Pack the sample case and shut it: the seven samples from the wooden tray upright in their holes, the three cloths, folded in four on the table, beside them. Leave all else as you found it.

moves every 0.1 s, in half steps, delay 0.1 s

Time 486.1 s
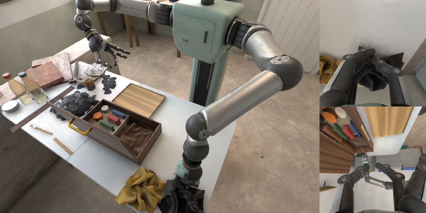C548 R437616426552567447567507574013t500484645i523603629m500514647r477603629e424581537 L518675305492599489589502455000t500504642i523497645m500491647r477497645e584577349

L505468506i500501500r500501500
L506462508m500508497
L507460511
L509460511i500501500
L509460513t500495498r500501500
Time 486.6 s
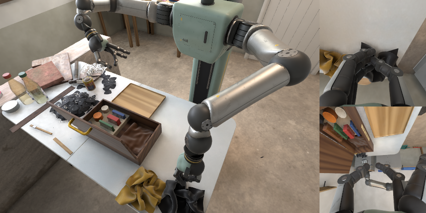C548 R437616426552567447567507574013t500484645i523603629m500514647r477603629e424581537 L519667307492599489589502455000t500503642i523498645m500491647r477498645e587573349

L508462515
L510462516t500496499
L510464516t500502501i500497501m500505499r500497501e508474507
L507476512t500503501m500504499e503482505
hold
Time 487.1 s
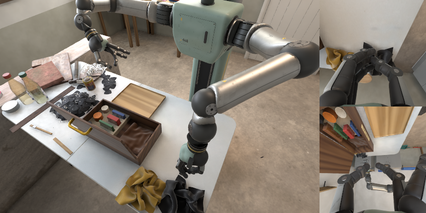C548 R437616426552567447567507574013t500484645i523603629m500514647r477603629e424581537 L521657311492599489589502455000t500504643i523497645m500491648r477497645e592567350

Lt500501500
L502500501
L506498500499496502500t500502501i500497501m500501499r500497501
L511498499500490506500t500509501i500490501m500494499r500490501
L516500496501482511500t500517501i500484501m500488499r500484501
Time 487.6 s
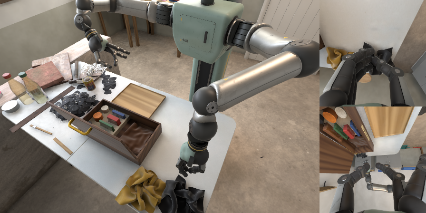C548 R437616426552567447567507574013t500484645i523603629m500514647r477603629e423581537 L522656311491599489590503457000t500507644i523494646m500491647r477494646e593566350

L520504496502474515500t500517501i500484500m500485500r500485500
L522504496501470517500i500488500r500488500
L525504495501470517500t500507500
L523502494501472517500
L523504494502472515500
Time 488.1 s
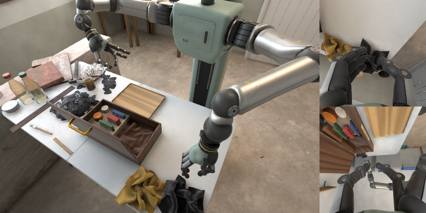C548 R437616426552567447567507574013t500484645i523603629m500514647r477603629e424581537 L526658310481597486597516480030t500524645i523477646m500476647r477477646e605571350

L521506494502470515500
L519508493501472517500
L519508493501472517500
L517510493501470517500
L515512492501470517500
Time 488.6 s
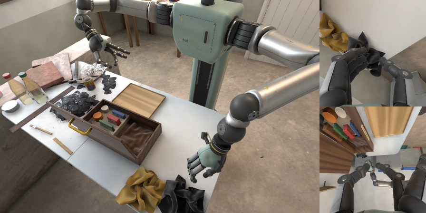C548 R437616426552567447567507574013t500484645i523603629m500514647r477603629e423581537 L531660308471594480595531507032t500525645i523476646m500476647r477476647e618576351

L513514491502472515500e527514506
L511514491502472515500e524514505
L509514492501472517500e524518505
L509516492501470517500e523514507
L507516492501470517500e515518505
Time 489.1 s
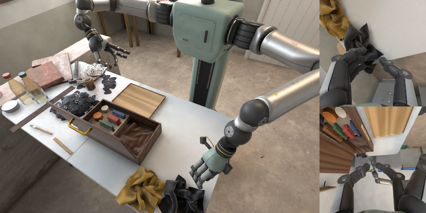C548 R437616426552567447567507574013t500484645i523603629m500514647r477603629e423581537 L534664305464589472584544533032t500525645i523476646m500476647r477476647e626581353

L505514491501472517500e515518505
L505516491501472517500
L504518493502472515500
L501516490502470515500
L498516491500478513500
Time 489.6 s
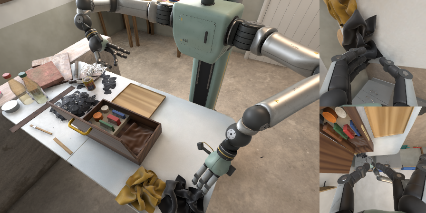C548 R437616426552567447567507574013t500484645i523603629m500514647r477603629e423581537 L535669302460584462564555554032t500525645i523476646m500476647r477476647e631585354

L497514491
L493512489
L488510490
L486506490
L487502488
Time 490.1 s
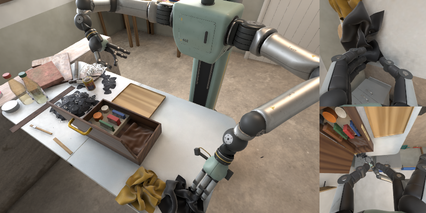C548 R437616426552567447567507574013t500484645i523603629m500514647r477603629e423581537 L533673299459582460558557558032t500525645i523476646m500476647r477476647e629588354

L487500488
L487500488
L487498488
L490498491
hold
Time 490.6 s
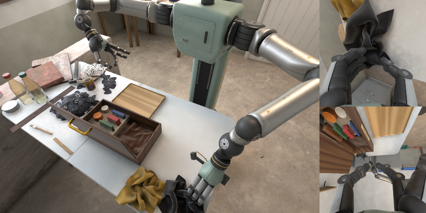C548 R437616426552567447567507574013t500484645i523603629m500514647r477603629e423581537 L529673295459582460558557558032t500525645i523476646m500476647r477476647e624588352

L500498500
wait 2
Lm500501500
L498500499506500494500t500497500i500503500m500505500r500504500
L497502497515500486500t500495500i500504500m500506500r500505500
L497502497518500482500i500504500m500506500
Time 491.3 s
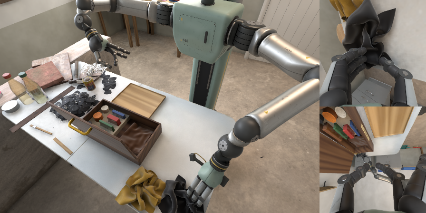C548 R437616426552567447567507574013t500484645i523603629m500514647r477603629e423581537 L528674294462585463560553560028t500524645i523477646m500478647r477478647e622588351

L498504499516500482500t500496500i500504500m500506500r500505500
L500502500515498484500t500496500i500504500m500506500r500505500e442480491
L503500503515498486500t500496500i500504500m500506499r500505500
L503498503509500490500t500496500i500504500m500506499r500505500
L503500503t500496500i500504500m500506500r500505500
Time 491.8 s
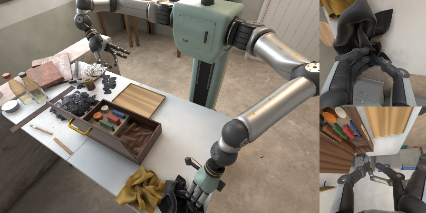C548 R437616426552567447567507574013t500484645i523603629m500514647r477603629e423581537 L528675294475594476566535567014t500518645i523483646m500487647r477485647e608583348

L504500501t500496500i500504500r500505500
L506500502t500496500i500504500m500505500r500505500
Lt500496500i500504500m500505500r500505500
L503498503t500496500i500505500m500506500r500505500
Lt500496500i500505500m500505500r500505500
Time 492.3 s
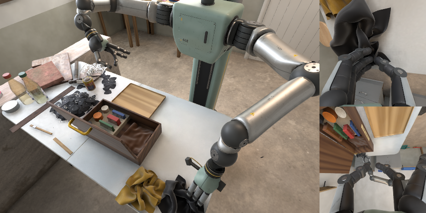C548 R437616426552567447567507574013t500484645i523603629m500514647r477603629e424581537 L529675294476594476566534567001t500513645i523488646m500494647r477492647e607583348

Lt500496500i500505500m500505500r500505500
Lt500495500i500505500r500505500
Lt500494500i500505500r500505500
Lt500494499i500505500
Lt500498499i500505500
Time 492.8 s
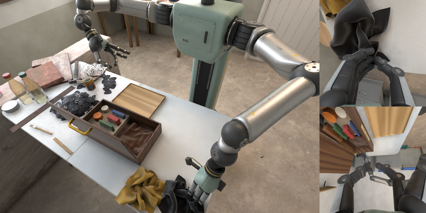C548 R437616426552567447567507574013t500484645i523603629m500514647r477603629e423581537 L529675295476594476566534567000t500511646i523495647m500495649r477498647e608583348

Lt500494497i500501499m500507497r500502499
Lt500490495i500502498m500509496r500504498
Lt500486494i500503498m500511495r500506497
hold
hold
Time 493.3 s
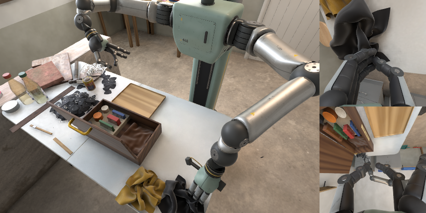C548 R437616426552567447567507574013t500484645i523603629m500514647r477603629e423581537 L529675295476594476566534567000t500506644i523500645m500496648r477504645e608583348

hold
L501494502
L503490503
L503486503
L505482506
L505482506
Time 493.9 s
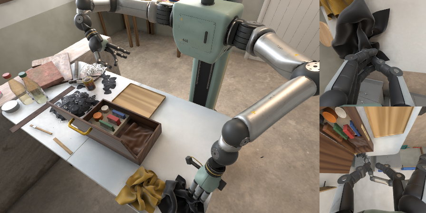C548 R437616426552567447567507574013t500484645i523603629m500514647r477603629e423581537 L529674295476594476566534567000t500505644i523501645m500493649r477505644e608583348

L505482506
L505482506
L505482504
L503484503t500501500i500496502m500504497r500492502
L501488502t500502501i500495502m500503498r500491503
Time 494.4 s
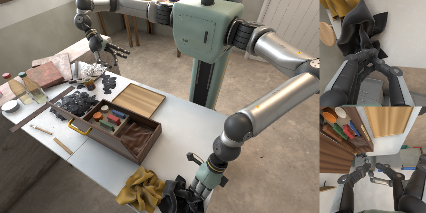C548 R437616426552567447567507574013t500484645i523603629m500514647r477603629e423581537 L530669296476594476566534567000t500504644i523501645m500493649r477506644e610581349

L501494502t500503500m500503497r500492502
Lt500501500i500498501r500497501
Lt500499499i500500499m500504498
Lt500498499i500501499m500504498
hold
L499494502t500508501i500491502m500495500r500491501
L497490503502498499500t500524503i500475503m500482501r500473502
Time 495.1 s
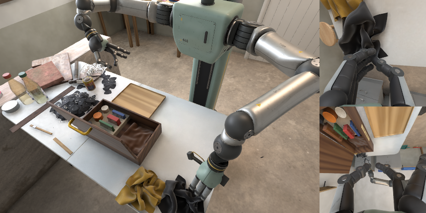C548 R437616426552567447567507574013t500484645i523603629m500514647r477603629e423581537 L530668296476594476566534567000t500506644i523498646m500493648r477497646e611580349

L493486504503498497500t500536501i500463501m500468500r500468501
L491482503504498495500t500530500m500474499
L491482503506498495500t500520499i500480498r500483498
L489482503506498495500i500491499m500490498r500489499
L488486505506498495500
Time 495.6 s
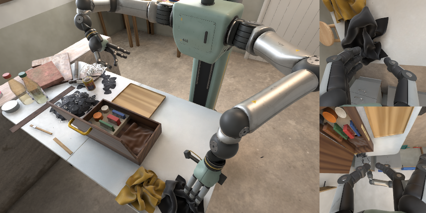C548 R437616426552567447567507574013t500484645i523603629m500514647r477603629e423581537 L528664297479595479566530569057t500539645i523462647m500464648r477465648e606578348

L486486506506498495500
L486490506504498495500
L486492506504498495500
L485494508506498495500
L485496508506498495500
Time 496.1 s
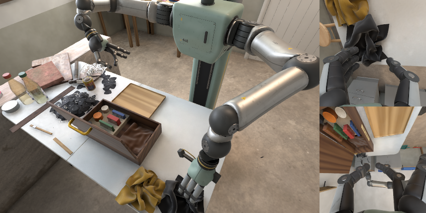C548 R437616426552567447567507574013t500484645i523603629m500514647r477603629e423581537 L524662298484597483566523571067t500543645i523458647m500458647r477459647e598576348

L485500508506496495500
L483504507506496495500
L488508507506498495500
L491512503504498495500
L493514502504498495500
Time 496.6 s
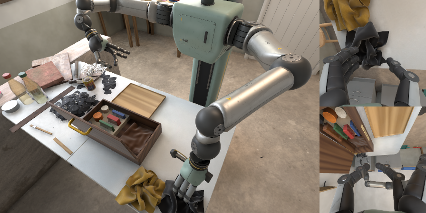C548 R437616426552567447567507574013t500484645i523603629m500514647r477603629e424581537 L520662299489599488565516574068t500543645i523458647m500458646r477459647e588576348

L495516503506498495500
L499518502506498495500
L501518502506498495500
L502516501
L502516501501500498500
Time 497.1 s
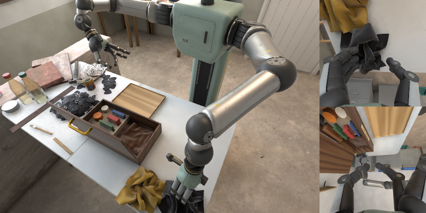C548 R437616426552567447567507574013t500484645i523603629m500514647r477603629e424581537 L518667300494600493564510576068t500543645i523458647m500458646r477459647e581579349

L502518501
L502518501
L502516501
L504516501
L501518502
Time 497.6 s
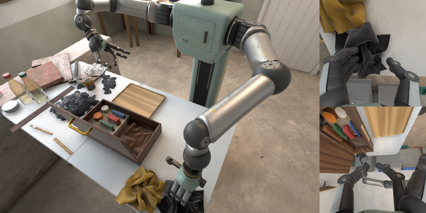C548 R437616426552567447567507574013t500484645i523603629m500514647r477603629e424581537 L518672299495600493564509576068t500543645i523458647m500458646r477459647e579581349

L502518501
L502512501
L502508501
L501504502
hold
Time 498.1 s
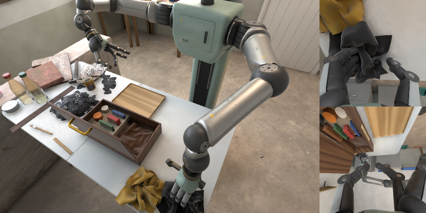C548 R437616426552567447567507574013t500484645i523603629m500514647r477603629e424581537 L518676299494600493564509576068t500543645i523458647m500458646r477459647e579584349

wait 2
Lt500499500i500501500m500501500r500501500
Lt500495500i500505500m500505500r500505500
hold
Lt500495500i500505500m500505500r500505500
Lt500495500i500505500m500505500r500505500
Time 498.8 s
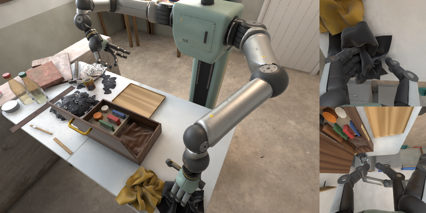C548 R437616426552567447567507574013t500484645i523603629m500514647r477603629e424581537 L518677300495600493564509576060t500540645i523462647m500462647r477462647e579584349

Lt500495500i500505500m500505500r500505500
Lt500495500i500505500m500505500r500506500
Lt500495500i500505500m500505500r500506500
Lt500495500i500505500m500505500r500506500
Lt500495500i500506500m500505500r500506500
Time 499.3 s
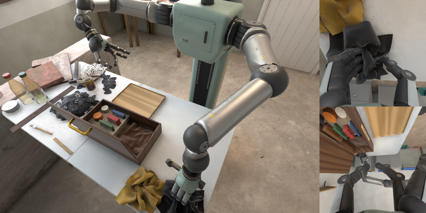C548 R437616426552567447567507574013t500484645i523603629m500514647r477603629e424581537 L518677300495600493564509576048t500534645i523468647m500468647r477470647e579584349

Lt500495500i500506500m500505500r500506500
Lt500494500i500506500m500505500r500506500
Lt500494500i500506500m500505500r500506500
Lt500494500i500506500m500505500r500506500
Lt500494500i500506500m500505500r500506500
